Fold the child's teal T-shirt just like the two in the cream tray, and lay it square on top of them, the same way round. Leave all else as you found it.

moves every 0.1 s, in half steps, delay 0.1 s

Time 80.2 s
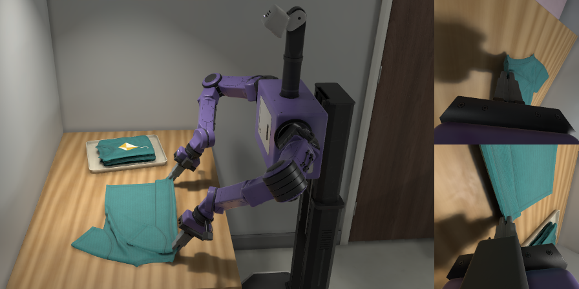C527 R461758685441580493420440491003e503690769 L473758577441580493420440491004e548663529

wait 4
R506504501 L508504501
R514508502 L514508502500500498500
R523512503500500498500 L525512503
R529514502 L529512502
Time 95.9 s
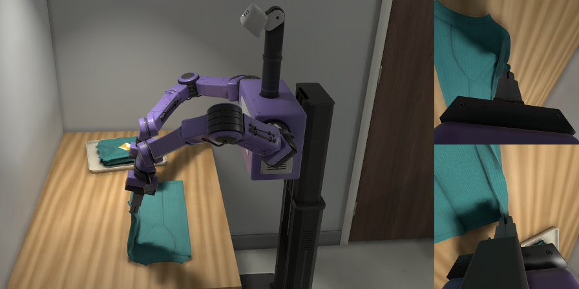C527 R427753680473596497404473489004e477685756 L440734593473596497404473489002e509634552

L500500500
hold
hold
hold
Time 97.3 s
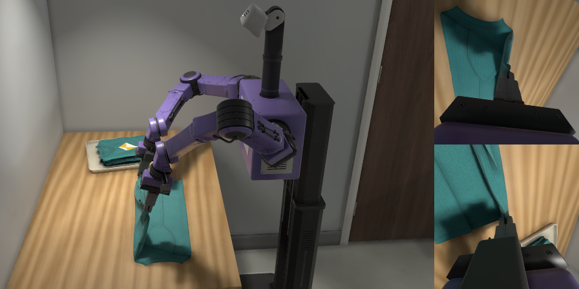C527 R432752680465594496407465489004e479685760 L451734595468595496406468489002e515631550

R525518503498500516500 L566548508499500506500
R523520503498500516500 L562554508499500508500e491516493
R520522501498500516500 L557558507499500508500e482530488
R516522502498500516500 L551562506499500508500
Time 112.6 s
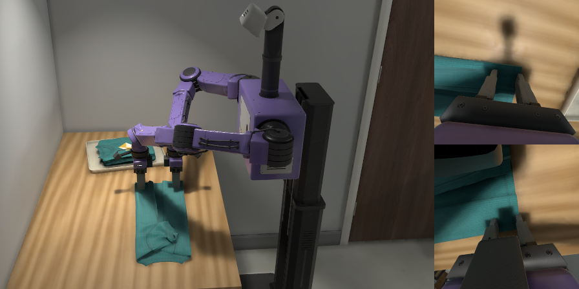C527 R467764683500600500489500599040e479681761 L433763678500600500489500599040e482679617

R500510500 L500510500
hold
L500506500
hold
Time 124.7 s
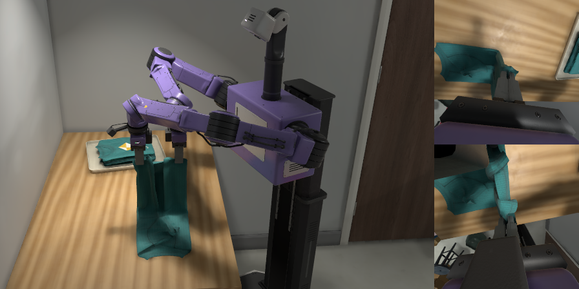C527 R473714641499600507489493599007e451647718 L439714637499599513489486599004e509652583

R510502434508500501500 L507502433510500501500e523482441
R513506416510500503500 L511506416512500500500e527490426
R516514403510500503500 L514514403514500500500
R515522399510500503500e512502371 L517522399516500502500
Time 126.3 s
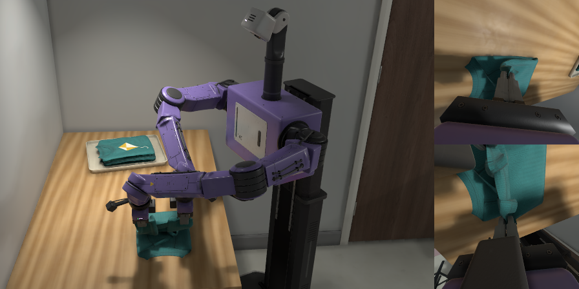C527 R480746594497595531489469594007e464664655 L446746590495590543490457590004e526672544

R502564488504500501500e521548475 L502564488506500501500
R503550492504500501500 L501550492506500501500
R501532496 L501532496
hold
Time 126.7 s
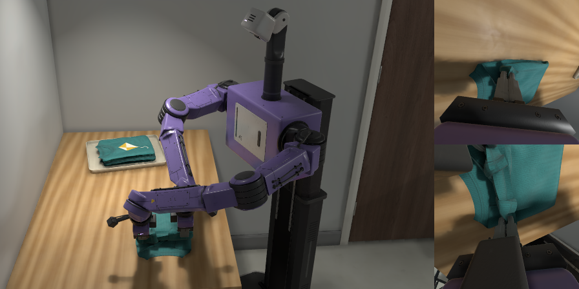C527 R481756592496594534490466594007e468672650 L447756588495589546490454588004e527680543

L500504500
hold
hold
hold
hold
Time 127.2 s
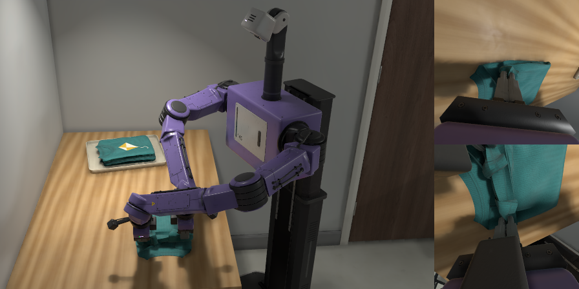C527 R480757592496594534490466594007e469674650 L447757587495588547490453588004e527681544

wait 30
R500506502 L500506502
R500512502 L500510502
R501516504 L501514504496500499500
R498514502498500500500 L499514504494500499500
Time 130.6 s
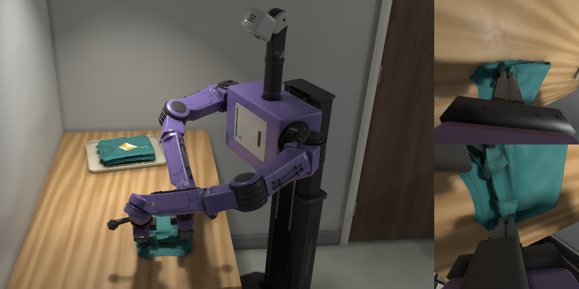C527 R481757592496594534490466594007e469674650 L447758588495588547490453588004e527682544

R500510502
L500504502496500501500
R500502502 L500502500
hold
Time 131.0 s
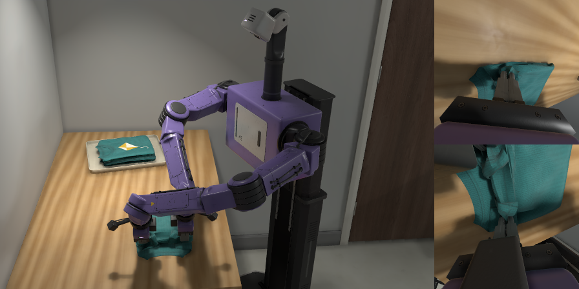C527 R480759592496594533490467594007e468675650 L446759588495590544490456589004e526682545

hold
hold
R500500500496500499514 L500500502496500499516
R500502500492500499500 L500502502492500499500
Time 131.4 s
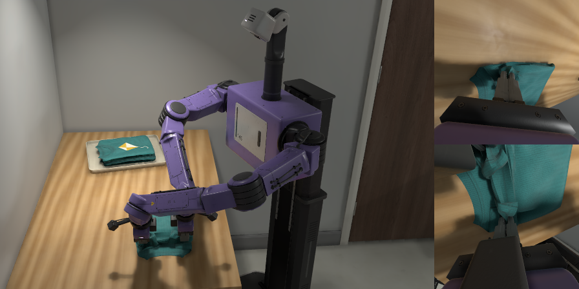C527 R480759592496594533490467594007e468674650 L446759588495590544490456589004e526681545

R500504500486500498500 L500504500488500498500
R500504498484500498500 L500504498484500498500
R501506492479500497500 L501504490482500498500
R502506484477500497500 L502504484482500498500
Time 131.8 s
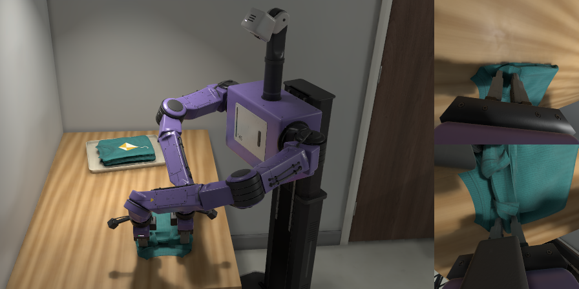C527 R480760592497597526490474596021e466674653 L446760588496593537490462592020e525680546

R505506475475500497500e480508519 L503506473484500498500
R504506467475500497500 L504506469486500498500
R505504463477500497500 L505506463488500498500
R503504461479500497500 L505506461490500499500
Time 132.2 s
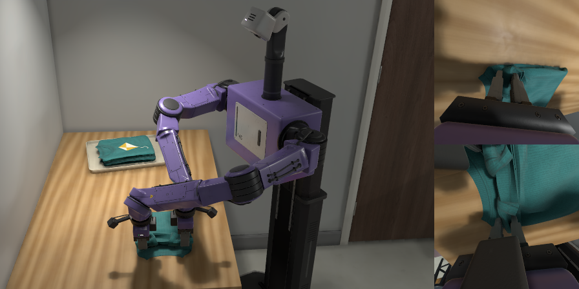C527 R481761588498599513489487599021e463674656 L447761584497596529489471595020e524677547

R505502459482500498500 L505504459
R505504459484500498500 L505504459
R505504461488500500500 L505502459
R505502463490500499500 L505502461
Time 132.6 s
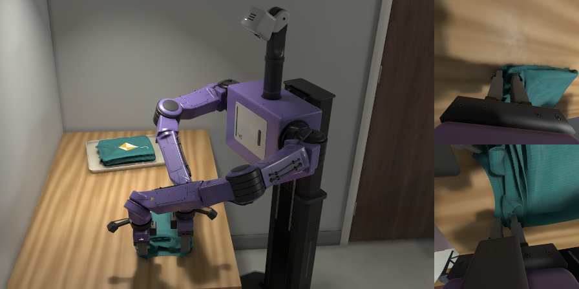C527 R482762581500600503489497599021e463675656 L448762578497597526489474596020e525676546

R504500465e514512486 L504500465
R504496469e516516482 L504496471
R503486475 L503486477502500500500
R502472484 L502472482504500499500
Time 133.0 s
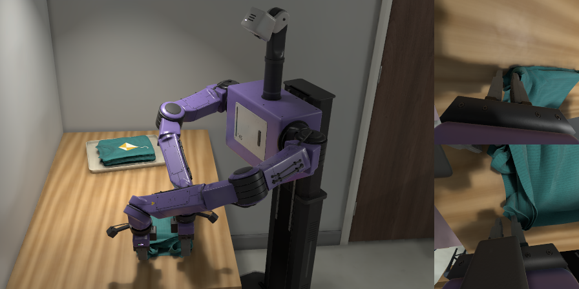C527 R482761576500600500489500599021e465677653 L448762572497597526489474596020e526677544

R501456494 L499456494506500501500
R501442506 L499442506e509478491
R499432522 L497432523e505470495
R496432533 L498432533498500498500e498466502
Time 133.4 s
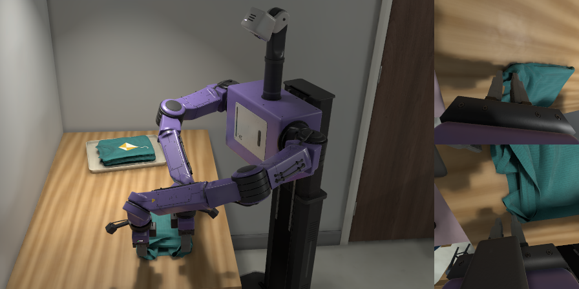C527 R482755575500600500489500599021e465675653 L448755571496596528489471595020e528675542

R496450529 L498450529
L498472518
hold
hold
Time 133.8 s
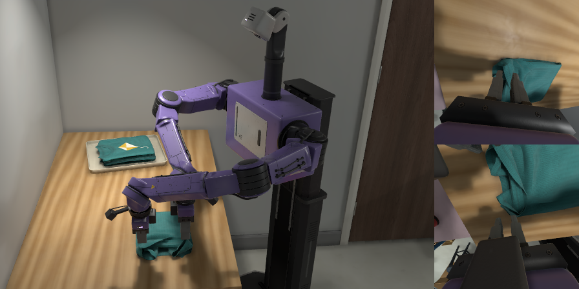C527 R482747579500600499489501599021e462668657 L448747575497596527489473596020e528670542

R500500500
hold
hold
hold
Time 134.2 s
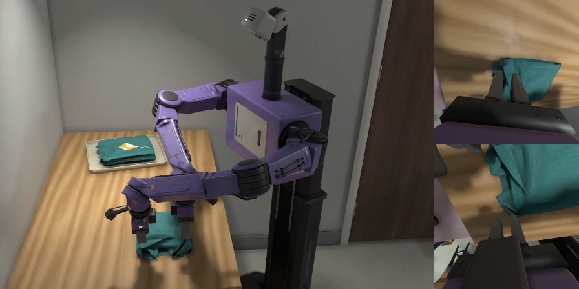C527 R482747579500600500489500599021e462668657 L448747575497596527489473596020e528670542

hold
hold
hold
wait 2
R494502513500500500504 L494498501
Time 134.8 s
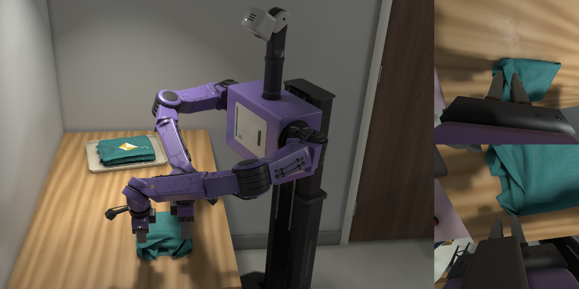C527 R482747579500600500489500599021e462668657 L448747575497596527489473596020e528670543

R485504528e479500527 L490496499
R475510543e471500538 L482494500
R472518552e467502545 L478492501
R473528554e469504544 L476494501
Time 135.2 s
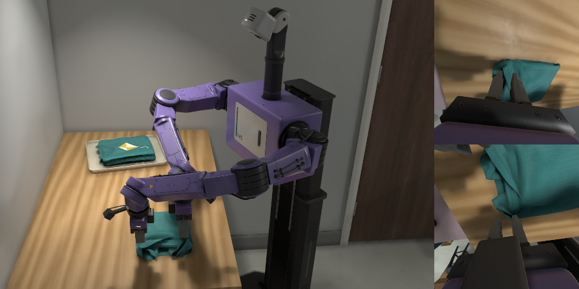C527 R480748583500600500489500599025e459668660 L446746575497596527489473596020e527670543

R474536550e473512540 L476494499
R481544541e479520529 L479496497
R486546530 L482496498
R492544519 L486498498
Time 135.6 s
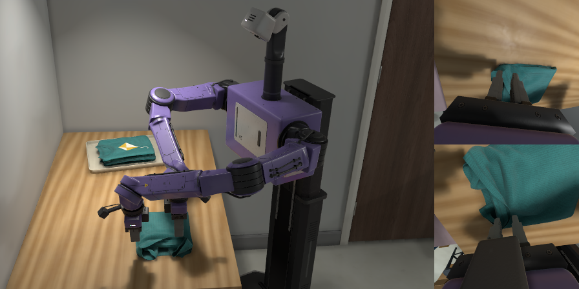C527 R476754591500600500489500599025e455669667 L442745575497596527489473596020e524671546

R497540510 L490500499
R499532504 L494500499
R500524500 L496500499
R500516500
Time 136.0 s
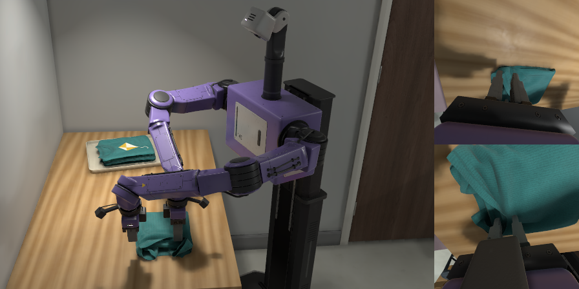C527 R475760593500600500489500599025e454672668 L441745574497596527489473596020e523671548

hold
hold
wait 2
R501500494
R502500488
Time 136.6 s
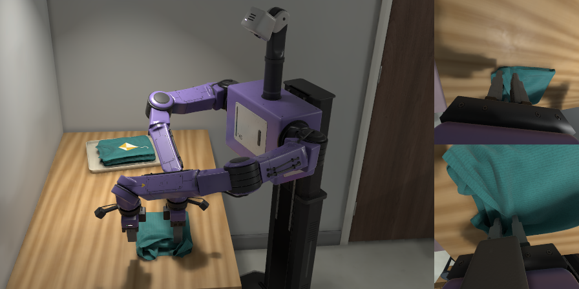C527 R475761593500600500489500599025e454673667 L441745574497596527489473596020e522671548

R503502477
R506502471e513514478
R508502465
R511500462
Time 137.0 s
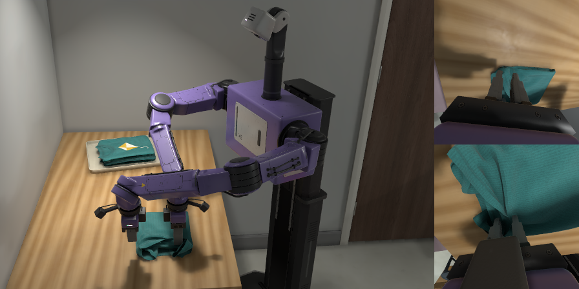C527 R475762590500600500489500599025e456674665 L441745574497596527489473596020e522672548

R513500462
R517502461
R517502461
R517502461
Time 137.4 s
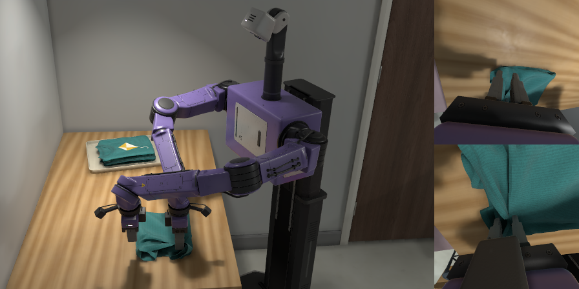C527 R477762584500600500489500599025e459676660 L441745574497596527489473596020e522672548

R517502461e526516470
R516502464e526516470
R512502466e525520473
R508500471
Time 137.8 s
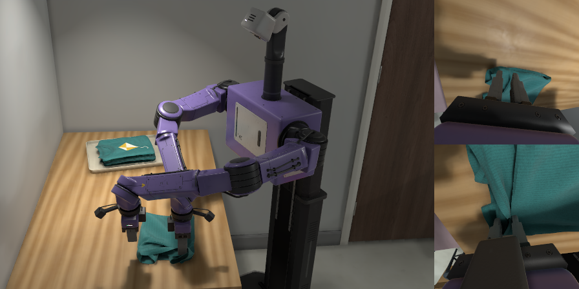C527 R480762578500600500489500599025e463678655 L441745574497596527489473596020e522672548

R507494475
R503484479
R503468490
R498450500
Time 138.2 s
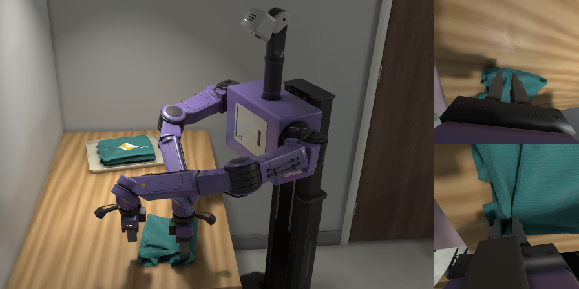C527 R481761574500600500489500599025e467679652 L441745574497596527489473596020e522672548

R494432515
R489426526e472454530
R491444523
R494468515
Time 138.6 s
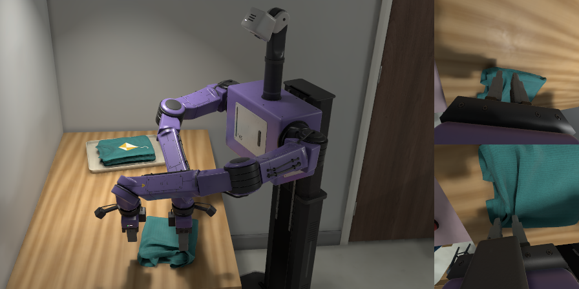C527 R480752575500600499489500599025e464673654 L441745574497596527489473596020e522672548

hold
hold
hold
hold
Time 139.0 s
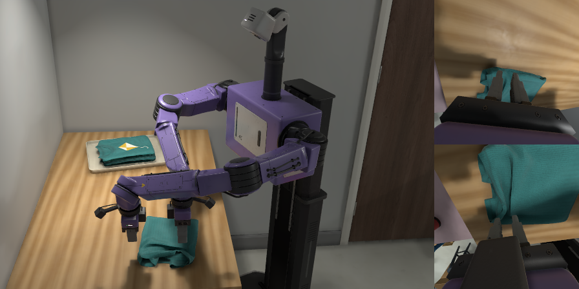C527 R480748576500600500489500599025e463671656 L441745574497596527489473596020e522672548

B500500498
B500500489
B500500474
R498500502 L498500502 B500500456
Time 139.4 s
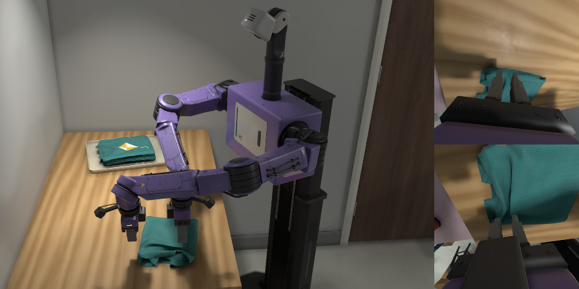C527 R479748577500600500490500599025e463671657 L440745575497596527490473596020e522672548

R497500504 B500500442
L497500506 B500500433
R499500504 B500500428
B500500427
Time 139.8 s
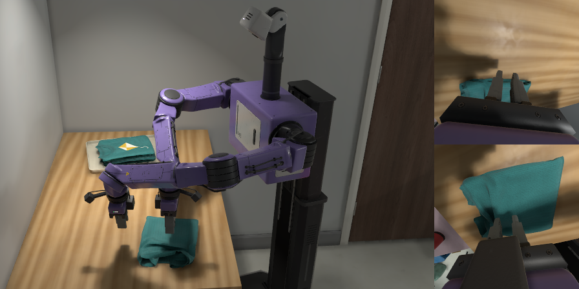C527 R467748591500600500505500600025e463671672 L428745595502596527504472596020e505672556

B500500430
B500500439
B500500451
B500500466
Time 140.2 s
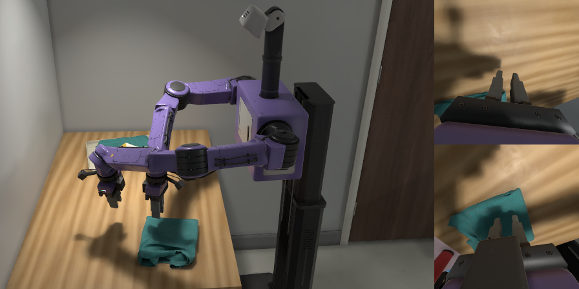C527 R456748611500600500525500597025e468671691 L418745623507596526524473593020e486672569

R501500496 L501498496 B500500483
hold
R501500496 L501498494
hold
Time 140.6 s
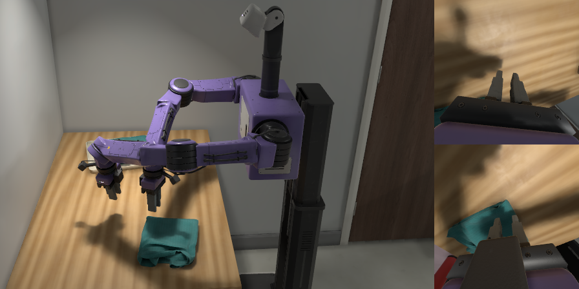C527 R453748618500600500531500595025e470671697 L416745633509596526530473592020e480672574

L500500500
hold
hold
hold
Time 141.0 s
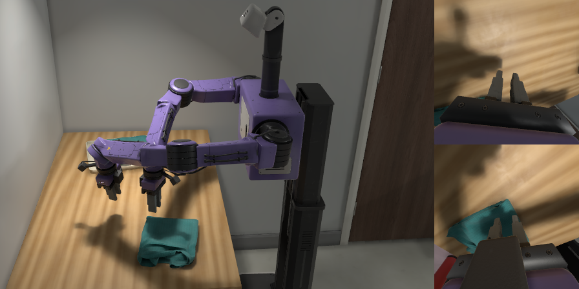C527 R453748618500600500531500595025e470671697 L417745632509596526529473592020e480672574

R514500500496496501507 L515500494492496501512
R529500502492492501500 L533502490484492502500
R547500506488488502500 L552502483476488505500
R559502507484484502500e489496544 L566504479470484506500
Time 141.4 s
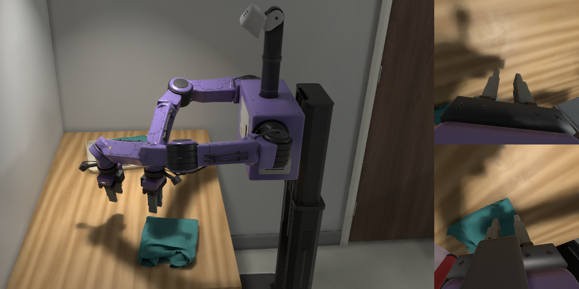C527 R455749618500600498529502596032e470670698 L418746631508597523528476593032e481670573

R571506507482482502500e489500544 L578510476465482507500
R575512506480480503500e490506548 L583516473460480505500
R580518508478478503500e491508543 L587524473458480505500
R580524508478478503500e493514539 L589530472456480506500
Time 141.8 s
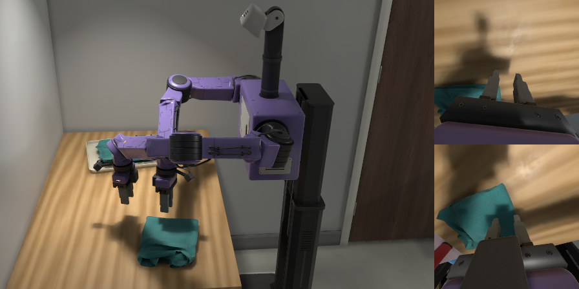C527 R465749619499599489520511597032e468670705 L430747628503600506520494598032e483661569

R579528506478478503500e494524533 L587536473459480507500
R573532507480480503500e496526529 L581540473461482507500
R563532506482484502500e497526523 L572542477466484504500
R553530505486486502500e498524516 L558540480472486504500
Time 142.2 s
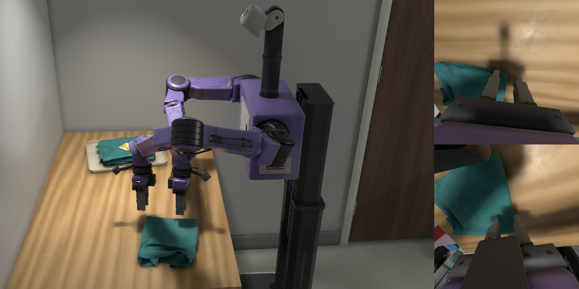C527 R477754620499597477508523597032e467673711 L443752623500599484508516598032e484653574

R535520504e499518510 L539528487482490502500e493498527
R520512501
R508504499498498500500 L508504497496498501500
hold
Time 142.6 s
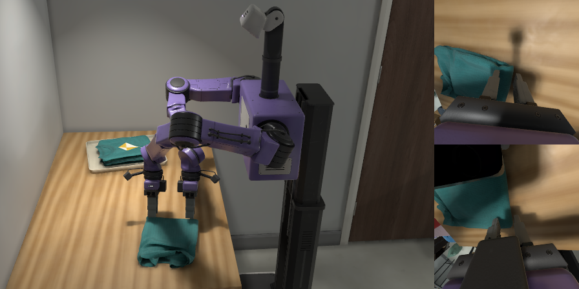C527 R484757621499596471502529596032e467676713 L451757621499596472502528596032e483652579

hold
hold
R500508498 L500510500500502500500
R501518496500502500500 L502520500
R501526494 L503526496
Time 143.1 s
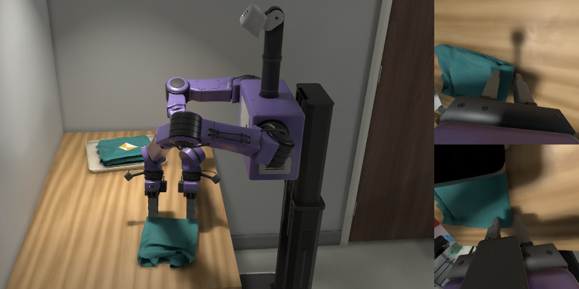C527 R484758620499596471502529596032e467676713 L451758621499596471502529596032e482653579

R503528494 L503528496
R501526496 L501524496
R502522498 L500522498
R500516500 L500516500
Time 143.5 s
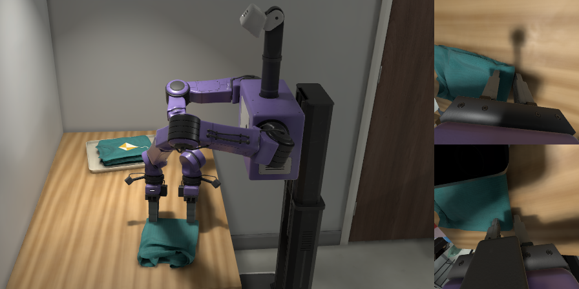C527 R485762619499596471503529596032e467678711 L452762620499596471502529596032e481655580

R500512500 L500512500
R500508500 L500508500
hold
hold
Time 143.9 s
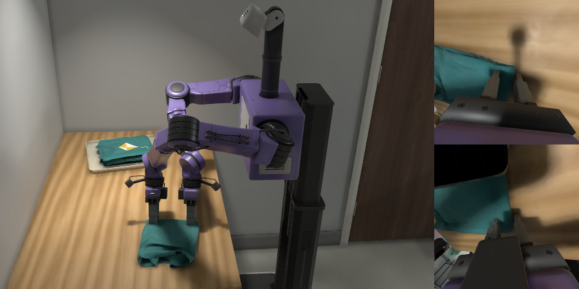C527 R485764619499596471503529596032e467679711 L452764620499596471502529596032e481656580

R500502500
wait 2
R500502500500500500497 L500502500500500500497
hold
R500502500500500500497 L500502500500500500497
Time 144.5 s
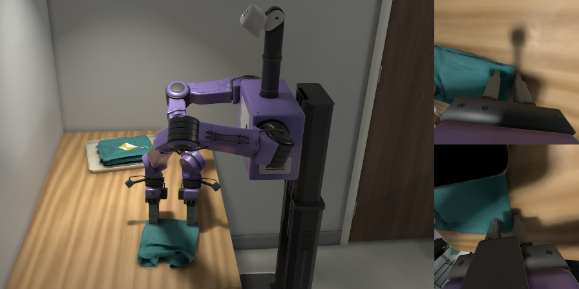C527 R485764619499596471503529596029e467679711 L452764620499596471502529596029e481656580

R500502500500500500497
L500502500500500500497
R500502500500500500497
L500502500500500500497
